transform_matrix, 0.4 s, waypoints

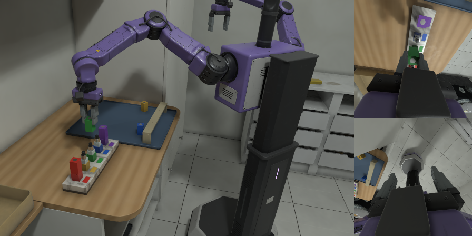R 464 -102 418, 0 0 -100, 0 -100 0, 94. L 182 710 180, 0 0 -100, -69 -73 0, 27. Base. Camera -779 986 704, 73 -51 -46, -54 -84 6
right matrix: 1.000 0.000 -0.001 0.464 0.000 -1.000 0.001 -0.102 -0.001 -0.001 -1.000 0.418; gripper: 0.094
left matrix: 0.727 -0.687 -0.002 0.182 -0.687 -0.727 -0.004 0.710 0.001 0.005 -1.000 0.180; gripper: 0.027
base: 0.000 0.000 0.000

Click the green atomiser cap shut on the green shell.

left matrix: 0.732 -0.682 0.000 0.145 -0.682 -0.732 -0.004 0.727 0.002 0.003 -1.000 0.154; gripper: 0.019
